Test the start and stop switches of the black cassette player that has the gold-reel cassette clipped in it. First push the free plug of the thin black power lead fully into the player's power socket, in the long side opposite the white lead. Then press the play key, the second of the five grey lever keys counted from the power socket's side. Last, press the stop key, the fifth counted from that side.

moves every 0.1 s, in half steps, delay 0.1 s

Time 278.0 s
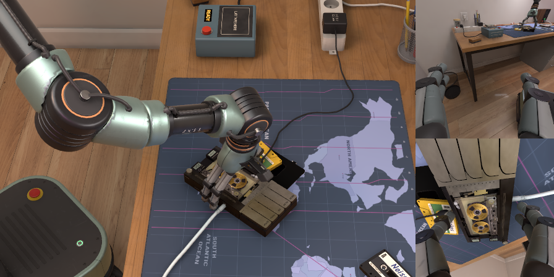C548 R500776467489598514428502430109t500437645i512563646m488563646e442684430 L381765669584528454451505413126t500575645i512426647m488426647e321703632

R500494500501500502500
R498482501501500502500t500500501
R498470501
R498460499t500501500
R498452501497500503500
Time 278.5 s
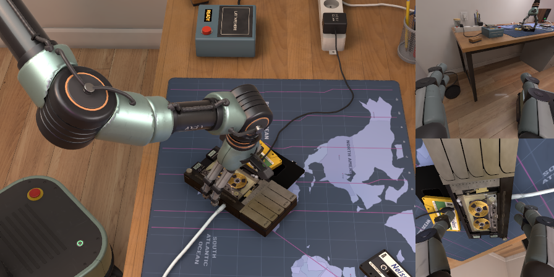C548 R501772468488598515428502430108t500436646i512562647m488562646e444676427 L382765669584528454451505413126t500575645i512426647m488426647e320703632

R498462499
R498484499499500502500
hold
R498498499
Rm500498501
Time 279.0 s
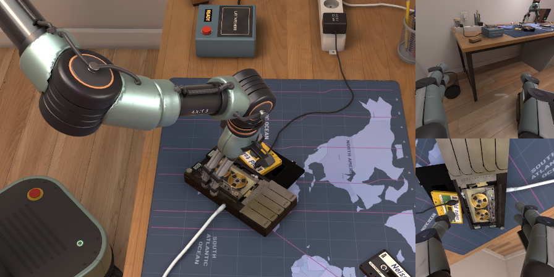C548 R501766468487598513428500430108t500437646i512562647m488562646e446671426 L382765669584528454451505413126t500575645i512426647m488426647e320703632

R500498513499492496500t500509500i500491500m500489501
R507498536496480493500t500512500i500488500m500487500
R511498551495472491500i500489500m500488500
R512500553495470491500t500506500i500489500m500490500
R512500555497470489500t500504500i500495500m500495500
